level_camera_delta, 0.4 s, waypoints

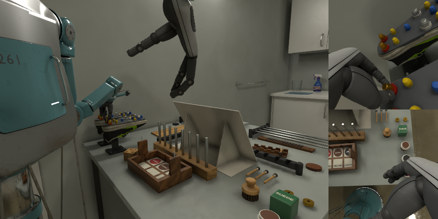R -19 -8 393, -69 65 32, 71 70 10, 96, tips 15 -12 123, 21 106 124, 4 106 125. L -327 232 1006, -1 100 1, 80 1 -60, 2, tips 15 -34 124, 16 -59 125, 7 -44 69. Base. Camera 416, -1 18 98, 100 4 0

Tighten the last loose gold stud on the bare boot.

R499500501500500500500t500500500i500500500 L500500502499590499498t503473488i506528486m500500496 B500500500
